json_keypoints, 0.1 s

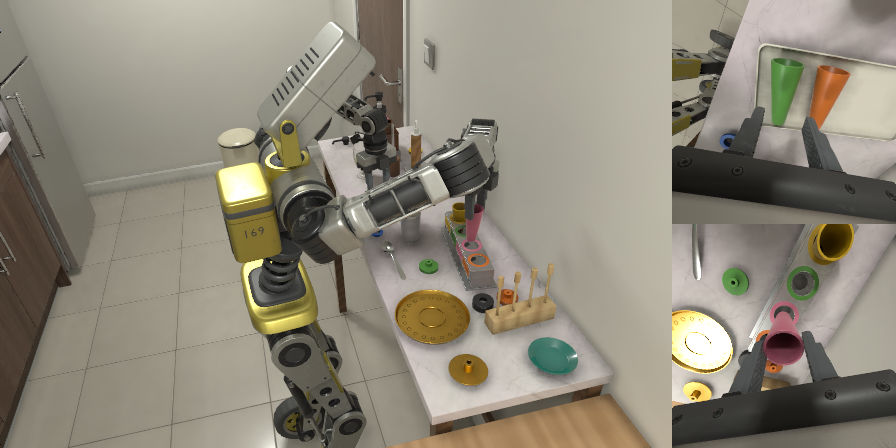R 471 -94 173, 0 0 -100, 87 50 0, 42. L 339 244 87, 3 0 -100, 98 21 3, 46. Base. Camera -114 -1050 923, 19 79 -58, 96 -29 -8
{"right": {"points": [471.1, -94.0, 293.2, 444.1, -109.2, 173.1, 498.0, -78.2, 173.2]}, "left": {"points": [336.2, 244.2, 207.1, 371.4, 251.1, 88.0, 307.4, 237.1, 86.3]}, "base": [0.0, 0.0, 0.000]}

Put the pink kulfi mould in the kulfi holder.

{"right": {"points": [471.0, -94.1, 293.2, 445.7, -108.0, 173.2, 496.1, -79.1, 173.2]}, "left": {"points": [339.8, 244.1, 196.2, 370.3, 253.4, 75.9, 307.4, 234.8, 76.4]}}
